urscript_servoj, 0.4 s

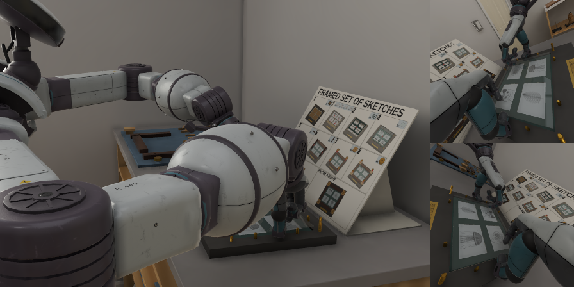R joints 112 84 -76 121 93 -46 -7, 652 -340 27, 11 9 -99, 74 65 14, 14, tips 25 34 134, 26 84 135, 8 55 93. L joints 129 31 -93 113 68 -47 32, 683 -136 28, 9 -12 -99, -51 85 -14, 19, tips 25 -30 135, 26 -84 135, 8 -54 93. Torso joints 279. Base. Camera 167 -1109 427, 38 89 -24, 92 -39 0
servoj([1.9568, 1.4735, -1.3240, 2.1125, 1.6302, -0.8043, -0.1164]) # right
rq_move(224) # right
set_thumb([0.025, 0.034, 0.134]) # right
set_index([0.026, 0.084, 0.135]) # right
set_middle([0.008, 0.055, 0.093]) # right
servoj([2.2452, 0.5487, -1.6300, 1.9807, 1.1854, -0.8186, 0.5661]) # left
rq_move(215) # left
set_thumb([0.025, -0.030, 0.135]) # left
set_index([0.026, -0.084, 0.135]) # left
set_middle([0.008, -0.054, 0.093]) # left
set_torso([0.279])
set_base([0.000, 0.000, 0.0000])

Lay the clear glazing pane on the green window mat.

servoj([1.9522, 1.4716, -1.3265, 2.1195, 1.6144, -0.7968, -0.0987]) # right
rq_move(255) # right
set_thumb([0.029, 0.040, 0.131]) # right
set_index([0.025, 0.084, 0.135]) # right
set_middle([0.009, 0.055, 0.093]) # right
servoj([2.2393, 0.5439, -1.6305, 1.9825, 1.1685, -0.8194, 0.5830]) # left
rq_move(248) # left
set_thumb([0.029, -0.038, 0.131]) # left
set_index([0.026, -0.083, 0.136]) # left
set_base([0.000, 0.000, 0.0003])
